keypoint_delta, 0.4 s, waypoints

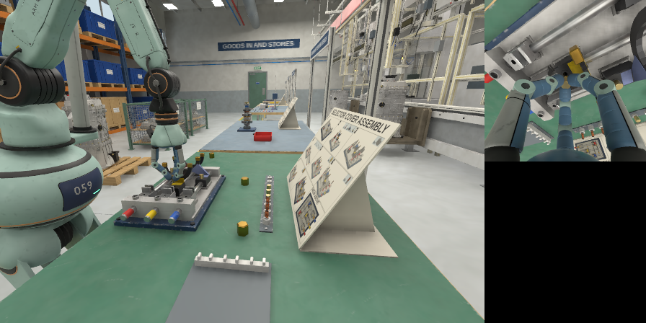R -205 228 617, 0 100 -1, 92 1 38, 7, tips 0 -11 146, 10 6 146, -10 6 146. Base. Camera 1120, 0 29 96, 100 2 0

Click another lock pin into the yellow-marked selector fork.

R499509500488500495512501504t500522486i471485477m530484475 B500500500
